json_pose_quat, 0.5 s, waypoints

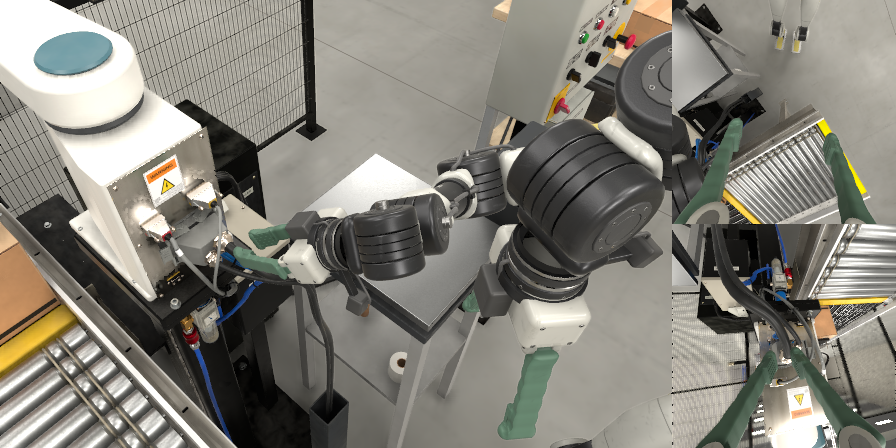R 775 -227 1264, 68 -47 -56, 56 83 0, 21. L 512 29 1374, 0 0 -100, 0 100 0, 124. Camera 702 272 1887, -6 -65 -76, -100 9 1
{"right": {"position": [0.775, -0.227, 1.264], "rotation": [0.448, 0.261, 0.844, -0.137], "gripper": 0.021}, "left": {"position": [0.512, 0.029, 1.374], "rotation": [0.001, 0.000, -1.000, 0.000], "gripper": 0.124}}

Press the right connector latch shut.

{"right": {"position": [0.767, -0.305, 1.253], "rotation": [0.526, 0.206, 0.814, -0.133]}, "left": {"rotation": [0.000, 0.000, -1.000, 0.000]}}
